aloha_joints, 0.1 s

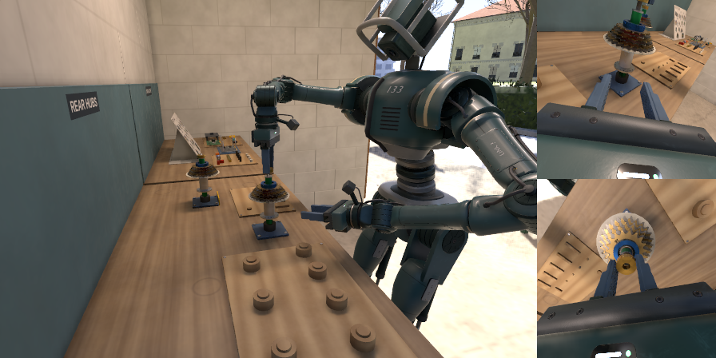R joints 99 16 -95 86 99 -87 -80, 473 -20 203, 0 1 -100, 50 86 1, 29. L joints 31 65 -81 125 -79 -20 -54, 379 93 95, 63 -76 -16, -77 -64 0, 48. Torso joints 467. Base. Camera 682 866 453, -22 -93 -30, -97 24 -2
[0.547, 1.130, -1.421, 2.186, -1.381, -0.350, -0.945, 0.43, 1.723, 0.285, -1.658, 1.508, 1.724, -1.522, -1.402, 0.26, 0.467, 0.000, 0.000, 0.000]

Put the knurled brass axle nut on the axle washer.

[0.548, 1.130, -1.421, 2.186, -1.379, -0.350, -0.947, 0.43, 1.709, 0.286, -1.666, 1.510, 1.711, -1.512, -1.400, 0.00, 0.467, 0.000, 0.000, 0.000]
